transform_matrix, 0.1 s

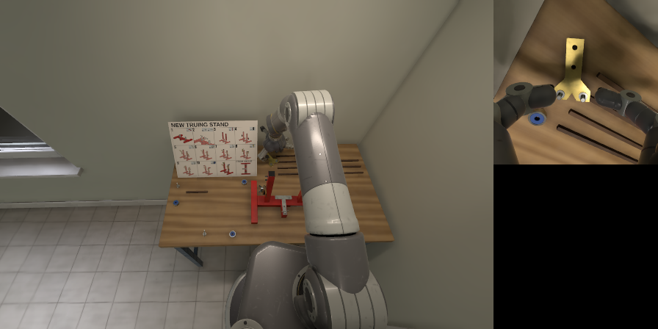R 700 185 54, 12 0 -99, 71 -70 9, 43, tips 0 -34 158, 30 124 157, 0 32 160, -30 122 159. Base. Camera 9 172 982, 54 12 -83, 22 -98 0
matrix: 0.693 0.710 0.123 0.700 0.716 -0.699 0.003 0.185 0.088 0.086 -0.992 0.054; gripper: 0.043; thumb: 0.000 -0.034 0.158; index: 0.030 0.124 0.157; middle: 0.000 0.032 0.160; ring: -0.030 0.122 0.159
base: 0.000 0.000 0.000

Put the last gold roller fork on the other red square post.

matrix: 0.699 0.704 0.123 0.702 0.710 -0.705 0.002 0.186 0.088 0.086 -0.992 0.029; gripper: 0.032; thumb: 0.000 -0.028 0.158; middle: 0.000 0.027 0.160; ring: -0.030 0.124 0.157
